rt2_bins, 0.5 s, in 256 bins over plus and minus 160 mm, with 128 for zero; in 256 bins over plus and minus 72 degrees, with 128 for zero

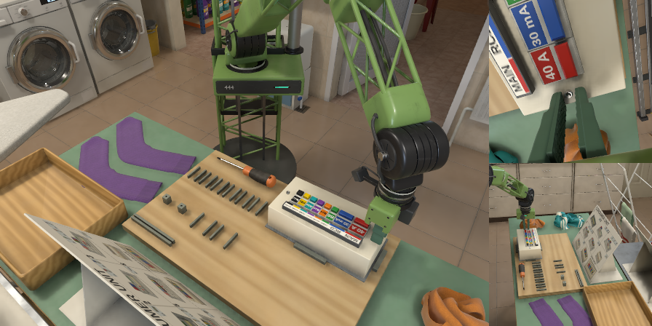R 958 308 92, 0 0 -100, -79 62 0, 14. Base. Camera 1437 63 720, -75 -5 -66, -4 100 -3

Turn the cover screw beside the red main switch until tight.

0 125 128 128 128 128 209 221 128 128 128
